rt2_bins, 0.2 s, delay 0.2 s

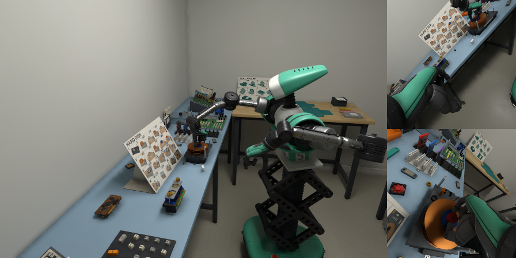R 553 -120 89, 1 0 -100, -42 -91 0, 13, tips 17 28 106, 17 66 109, 7 45 63, -10 43 56, -22 42 51. L 331 399 221, -1 0 -100, -86 50 1, 38, tips 15 -10 125, 15 -83 126, 6 -43 74, -10 -40 66, -22 -39 59. Base. Camera 591 1297 762, -1 -93 -37, -100 2 -2

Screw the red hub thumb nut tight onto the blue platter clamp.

0 128 127 128 128 129 214 201 128 125 128 127 133 128 128 128 129 128 128 129 128 128 128 128 128 128 128 128 128 153 128 128 128 128 128 128 128 128 128 128 128 128 128 128 128 128 128 128
